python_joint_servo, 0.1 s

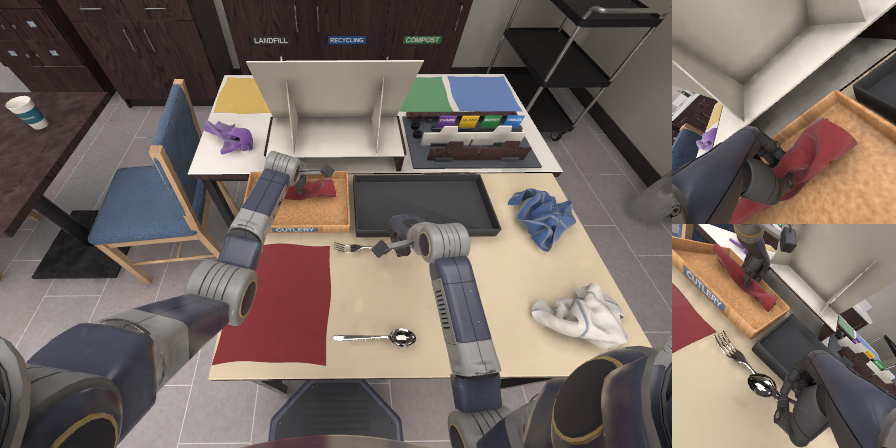R joints 40 3 -46 102 4 -67 -4, 467 -151 64, 0 0 -100, 98 18 0, 0, tips 18 38 107, 19 51 108, 7 45 64, -10 42 57, -22 41 52. L joints -8 44 -6 39 -6 -47 17, 685 107 28, 0 0 -100, -100 -1 0, 3, tips 16 -38 123, 21 -57 126, 4 -55 124, -13 -52 122, -28 -54 109. Torso joints 708. Base. Head 0 56. Camera 105 0 707, 56 0 -83, 0 -100 0
right.servo_j([0.693, 0.048, -0.809, 1.788, 0.070, -1.172, -0.064])
right.gripper.move(0.000)
right.move_thumb(0.018, 0.038, 0.107)
right.move_index(0.019, 0.051, 0.108)
right.move_middle(0.007, 0.045, 0.064)
right.move_ring(-0.010, 0.042, 0.057)
right.move_little(-0.022, 0.041, 0.052)
left.servo_j([-0.139, 0.775, -0.113, 0.684, -0.104, -0.825, 0.301])
left.gripper.move(0.003)
left.move_thumb(0.016, -0.038, 0.123)
left.move_index(0.021, -0.057, 0.126)
left.move_middle(0.004, -0.055, 0.124)
left.move_ring(-0.013, -0.052, 0.122)
left.move_little(-0.028, -0.054, 0.109)
torso.move(0.708)
base.move(0.000, 0.000, 0.000)
head.move(0.000, 0.979)

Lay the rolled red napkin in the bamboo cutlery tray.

right.move_thumb(0.019, 0.043, 0.104)
right.move_index(0.020, 0.049, 0.107)
right.move_ring(-0.011, 0.043, 0.057)
left.servo_j([-0.140, 0.775, -0.114, 0.682, -0.106, -0.823, 0.303])
left.gripper.move(0.000)
left.move_thumb(0.017, -0.052, 0.118)
left.move_index(0.021, -0.048, 0.123)
left.move_middle(0.004, -0.052, 0.124)
left.move_ring(-0.012, -0.052, 0.122)
left.move_little(-0.027, -0.053, 0.109)
